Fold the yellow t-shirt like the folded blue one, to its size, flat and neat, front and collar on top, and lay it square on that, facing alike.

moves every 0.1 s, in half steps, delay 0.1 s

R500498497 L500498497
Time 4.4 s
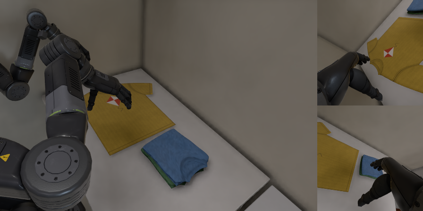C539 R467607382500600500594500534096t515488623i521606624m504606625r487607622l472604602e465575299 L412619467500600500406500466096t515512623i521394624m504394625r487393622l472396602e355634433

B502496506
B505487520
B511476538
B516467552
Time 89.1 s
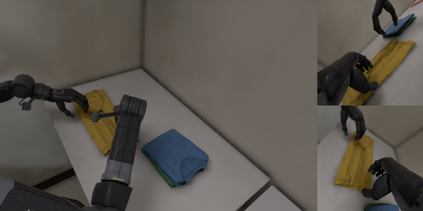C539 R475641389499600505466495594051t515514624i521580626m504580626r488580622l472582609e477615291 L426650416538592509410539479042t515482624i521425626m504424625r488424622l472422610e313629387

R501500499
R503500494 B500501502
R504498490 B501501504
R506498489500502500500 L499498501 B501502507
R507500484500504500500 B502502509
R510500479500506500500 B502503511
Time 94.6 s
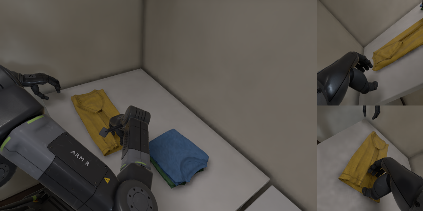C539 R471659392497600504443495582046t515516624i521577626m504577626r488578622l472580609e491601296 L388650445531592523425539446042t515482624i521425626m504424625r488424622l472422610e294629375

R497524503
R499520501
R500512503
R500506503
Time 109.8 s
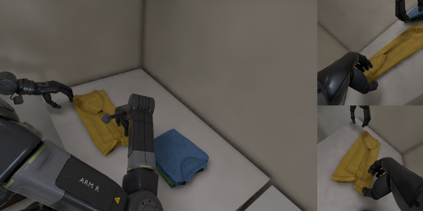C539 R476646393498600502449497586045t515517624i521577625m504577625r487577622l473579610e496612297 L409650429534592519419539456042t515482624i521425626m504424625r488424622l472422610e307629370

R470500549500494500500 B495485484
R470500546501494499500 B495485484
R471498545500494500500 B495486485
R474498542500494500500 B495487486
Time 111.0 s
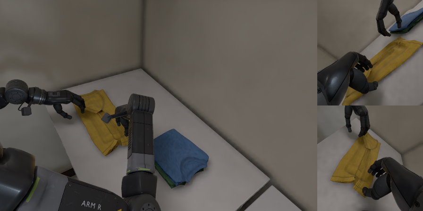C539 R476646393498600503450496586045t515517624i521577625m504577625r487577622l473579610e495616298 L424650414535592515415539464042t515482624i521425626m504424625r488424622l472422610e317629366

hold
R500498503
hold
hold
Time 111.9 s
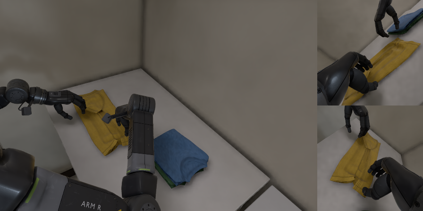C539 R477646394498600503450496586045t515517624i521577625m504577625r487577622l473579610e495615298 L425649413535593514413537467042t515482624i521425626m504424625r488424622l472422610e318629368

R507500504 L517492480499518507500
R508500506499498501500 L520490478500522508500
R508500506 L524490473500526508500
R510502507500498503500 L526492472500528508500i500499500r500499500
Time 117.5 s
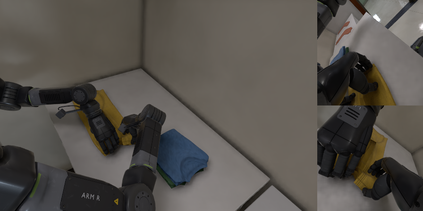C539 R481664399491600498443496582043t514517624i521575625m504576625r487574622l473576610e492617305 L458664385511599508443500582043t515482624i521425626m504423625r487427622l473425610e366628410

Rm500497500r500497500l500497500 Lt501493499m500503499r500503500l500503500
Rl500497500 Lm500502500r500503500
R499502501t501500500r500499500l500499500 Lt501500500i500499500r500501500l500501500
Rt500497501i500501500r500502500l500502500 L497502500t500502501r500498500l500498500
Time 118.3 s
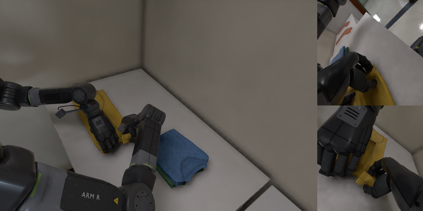C539 R480664399490600499443496582034t515523624i521573625m504572625r487573622l472575610e491618306 L458664385511599508443500582035t515477624i521428626m504426625r487427622l473425610e366628410

R500502500t500508499i500495500m500498500 L497502503t501492499i500504499m500502500l500505500
Rt501509498i500495499 Lt501494499r500504500l500504500
Rt500506499m500498500r500498500l500498500 Lt501497500r500503500
Rt500501500i500499500r500497500l500498500 Ll500502500
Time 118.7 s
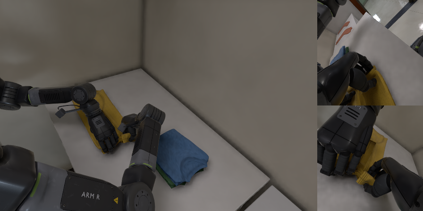C539 R480664399491600498442496582023t516531623i521568625m504571625r487568622l472570610e491618306 L457664386511599508443500582027t515472623i521431625m504428625r487432622l473431609e365628410

R499500499t500498500r500498500 L497502500t500499500
Rt500496501i500501500r500501500l500501500 Lm500501500
R497500500i500501500m500501500r500501500l500501500 Lt501495499i500503500m500502500r500501500l500501500
Rt500501500i500499500m500499500r500499500l500499500 L497502503t501493499i500504500m500502500
Rt500507499i500497500 Lt501493499m500502500
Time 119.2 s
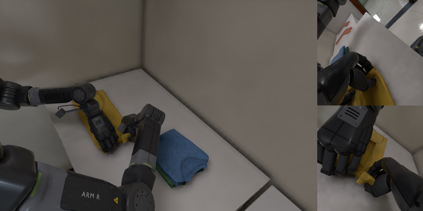C539 R480664399490600499443496582025t516529623i521568625m504570625r487567622l472569610e491618306 L457664386511599508443500582024t515471623i521433625m504430625r487434622l473433609e365628410

R500500500 Lm500502500r500502500l500502500
Ri500497500m500498500r500499500l500499500 Lt500498500i500502500m500502500
R499500501t500503500r500498500l500498500 Lt500500501i500501500r500502500l500502500
Ri500497500m500498500 L497502500t500499500i500502500m500502500r500502500l500502500
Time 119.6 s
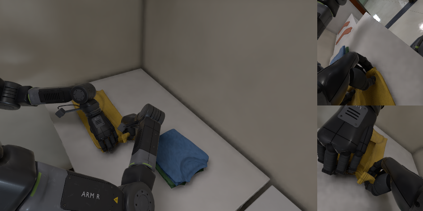C539 R480664399490600498443496582016t516535622i521565625m504568624r487565622l472567610e491618306 L457664386511599508443500582018t515467623i521436625m504432625r488436622l472434609e365628410

R499500501t500503499m500498500r500498500l500497500 L497502503t500497500m500502500r500502500l500502500
Rt500503499i500497499m500498500r500498500 Lt501496499i500503500m500503500r500502500
R499500501t500503499m500498500r500498500l500498500 L497502503t501494498i500503499l500501500
L497502503i500504499m500503499r500502500l500502500
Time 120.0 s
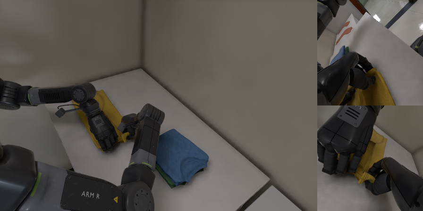C539 R480664400490600499443496582011t516538622i521562624m504565624r487562622l472564610e491618306 L457664386511599508443500582014t515465623i521438625m504434625r487438622l472437609e365628410

R499500501r500499500 L496502501t500495498
Rm500499500 L496502501t500496499
Lm500501500
Rt500502500
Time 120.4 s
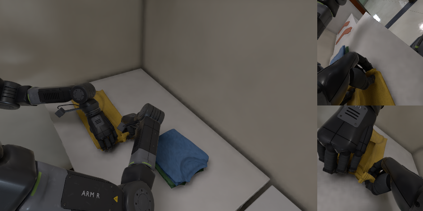C539 R479664400490600499443496582010t516538622i521562624m504564624r487561622l472563610e491618307 L457664387511599508443500582009t515462622i521440624m504436624r487440622l472438609e364628410

Ri500498500r500499500l500499500
hold
Rt500502499m500499500 Lr500501499
Rt500503499r500499500l501499500 Lm500502500
Rm500499500 Lr500501500
Li500502500
Lt501496500l500501500
Lt501496499
Ri500498499m500499500 Lt501495499i500503499m500502500r500501500l500501500
Lr500502500l500501500
hold
Ri500498500
Li500503499m500502499l500501500
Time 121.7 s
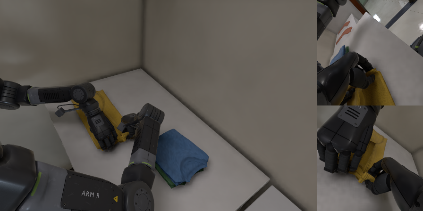C539 R479664400490600499443496582008t516539622i521561625m504563624r487560622l473562610e491618307 L457664387512599508443500582008t515462623i521441624m504438625r487442622l472441609e364628410

hold
Rr500499500
Rm500499500
R499496499 L499498499
R500492500 L499494499
R500488500 L499488499
R500482500i500498499l500499500 L497484497
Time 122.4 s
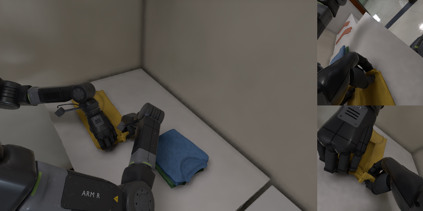C539 R480663400490600498443496582008t516539622i521561625m504563624r487559622l473562610e491617307 L457663387511599508443500582007t516462623i521441624m504438625r487442622l472441609e365627411

R501478499499500499500m500499500 L497480497
R503476497 L499476496
R504474496i500498500 L500472494e507500499
R503472494 L501472493
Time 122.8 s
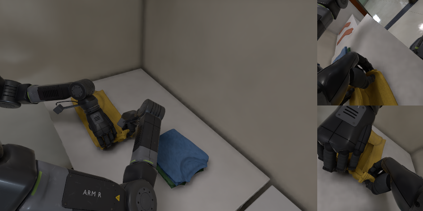C539 R480658400491600498442497582008t516539622i521561624m504563624r487559622l473561610e493616307 L456658386511599508443500582007t516462623i521441624m504438625r487442622l472441609e365627411

R504470493 L501472490
R506470492t500503500 L503470489
R509472489m500499500r500499500 L506470486
R510472487501500501500i500497499 L507472484501500501500
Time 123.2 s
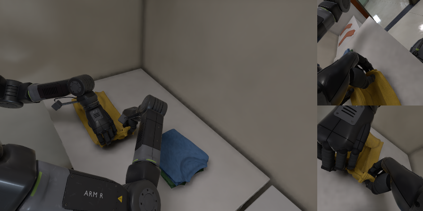C539 R482653398491600498442497582007t516539623i521561625m504563625r487559622l473561610e495614305 L457653384511599508443500582007t516462623i521441624m504438625r487442622l472441609e368627411

R513472485t500504499m500498500r500498500l500499500 L510472482
R513474482501500501500i500496499 L510474482503500503500
R514474480l500499500 L510474479
R513474482501500501500m500498499l500499500 L511476477504500501500
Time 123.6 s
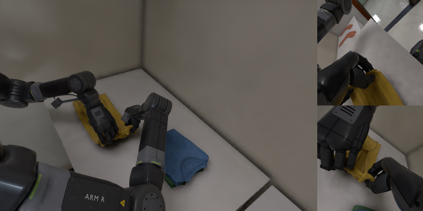C539 R485648395490599499443495582006t516540623i521560625m504562625r487557622l473560610e497613302 L460648380510599510443497582007t516462623i521441624m504438624r487442622l472441609e373626411

R513476482 L511478477
R513478479501500501500r500499500 L513478479501500501500
R513480479501500501500t500504499 L513480479503500503500
R513480479501500501500 L513480479
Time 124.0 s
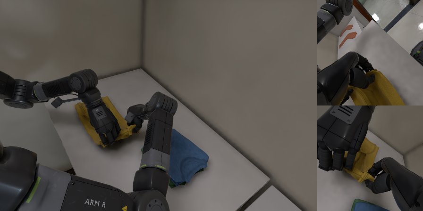C539 R488643391489599500443494582006t516540623i521560625m504561625r487557622l473559610e499611298 L463644376508599512443495582007t516462623i521441624m504438624r487442622l472441609e379625410

R513482479501500501500i499496499 L513480479503500500500
R513482479501500501500l500499500 L511482477503500500500
R513482479501500501500m500498500 L511484477503500503500
R513482479501500501500t500505499i500495499 L513482479e531488500
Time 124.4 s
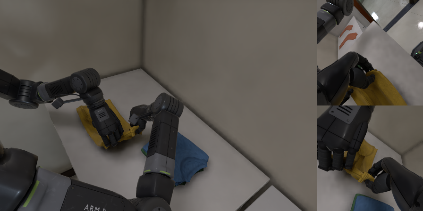C539 R491640386488599501443492582006t516540623i521560625m504561625r487557622l473558610e501610294 L465640372507599514443493582007t516462623i521441624m504438624r487442622l472441609e385624408

R513484479504500501500 L513482479501500501500e531480512
R514486477t500505498m500498499r500499500 L514484477504500501500e530480507
R514486477501500501500t500506498i500494498m500497499r500498500l500499500 L513486476
R513484476501500501500 L513486476501500501500
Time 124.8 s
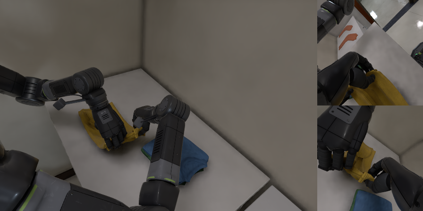C539 R494637382487599503443490582005t516540623i521560625m504561625r487556622l473558610e502609289 L469637367506599516443490581007t516462623i521441624m504438624r487442622l472441609e392620409

R513486476501500501500 L513488476501500501500
R514488477501500501500 L514488477504500501500
R513490479503500503500 L513490479
R510492482 L510490482501500501500
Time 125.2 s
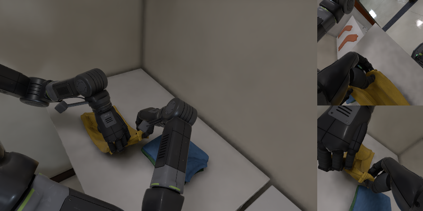C539 R497635377486599505443488581005t516540623i521560625m504560625r487555622l472557610e502608285 L472635362505598518443488581007t516462623i521441624m504438624r487442622l472441609e398619406

R509492486 L507492484501500501500
R507494487 L507494487
R504494490501500501500 L504494490
R501496493 L501496493501500501500
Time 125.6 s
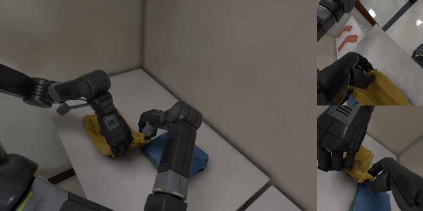C539 R499634374485599506443486581005t516540623i521560625m504560625r487555622l472557610e503607282 L474634359504598519443487581007t516462623i521441624m504438624r487442622l472441609e401618405

R501496496
L499498499
hold
hold
hold
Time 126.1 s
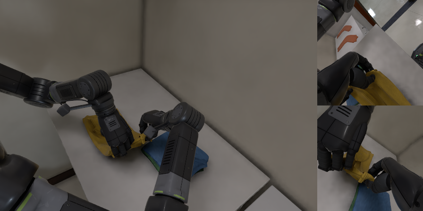C539 R500634374484599506443486581005t516540623i521560625m504560625r487555622l472557610e503607281 L474634359503598519443486581007t516462623i521441624m504438624r487442622l472441609e402617404

hold
R496498501
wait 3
R496496504 L496496501
R494496506 L494496506499500499500
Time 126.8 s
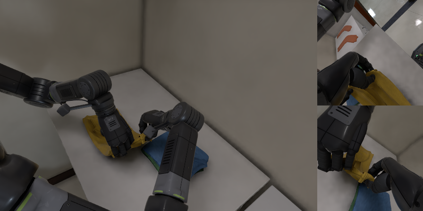C539 R499634374484599506443486581005t516540623i521560625m504560625r487555622l472557610e503607282 L474634359503598519443486581007t516462623i521441624m504438624r487442622l472441609e401617404

R491494508499500499500 L491494508
R489494511 L489494511499500499500
R487492515497500497500 L489494514499500499500
R487494515 L486494517497500497500
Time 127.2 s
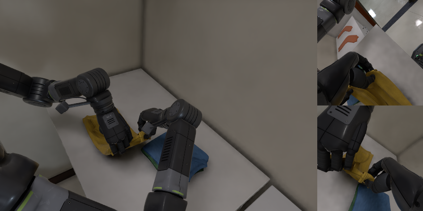C539 R498633376485599505443488581005t516540623i521560625m504560625r487555622l472557610e503607284 L473633361504598518443487581007t516462623i521441624m504438624r487442622l472441609e399618406

R484492518497500497500 L484494518497500497500
R483492520497500497500 L483494520497500497500e481494527
R481492524497500497500 L483492523497500497500e481486538
R481494527497500497500 L481492527496500499500e477490534
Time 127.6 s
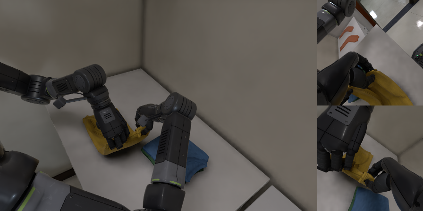C539 R495632380487599503443490582005t516540623i521560625m504560625r487555622l472557610e503607289 L470632365506599516443490581007t516462623i521441624m504438624r487442622l472441609e395617411

R480492528497500497500 L480492528496500499500e473498524
R477492528496500496500 L479494530494500497500
R476494530496500496500 L476494530496500496500
R477494531497500497500 L476496530497500497500
